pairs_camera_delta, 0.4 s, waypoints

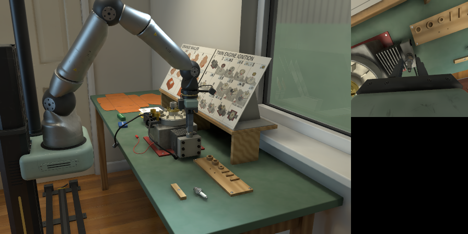R 55 39 1264, 0 96 29, 11 28 -95, 33. Base. Camera 539, 0 -96 -29

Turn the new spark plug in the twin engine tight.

position x=+0 y=+1 z=+0 rotation rx=+0.3 ry=+33.6 rz=+10.1 grip=-33 | base forward=+0 left=+0 turn_left=+0.0
